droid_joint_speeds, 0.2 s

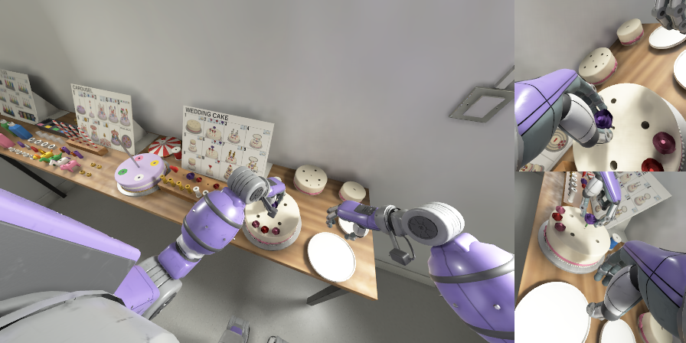R joints 29 44 -32 114 60 -66 -21, 385 -132 138, 0 0 -100, 50 86 0, 38, tips 15 21 124, 24 73 125, 6 73 125, -10 40 66. L joints 17 13 -21 117 12 -80 5, 412 83 120, 0 0 -100, -93 37 0, 28, tips 15 -25 124, 23 -68 125, 7 -67 126, -10 -42 56. Torso joints 521. Base. Head 20 48. Camera 99 27 635, 63 23 -74, 34 -94 0

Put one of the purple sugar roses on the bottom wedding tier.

[0.00, 0.00, 0.00, 0.00, 0.00, 0.00, 0.00, 0.60, 0.000, 0.000, 0.000, 0.000, 0.000, 0.000, 0.000, 0.000, 0.000, 0.000, 0.000, 0.000, 0.00, -0.01, -0.01, 0.00, -0.02, 0.00, 0.01, 0.86, 0.000, 0.000, 0.000, 0.000, 0.000, 0.000, 0.000, 0.000, 0.000, 0.000, 0.000, 0.000, 0.000, 0.000, 0.000, 0.00, 0.00, 0.00]
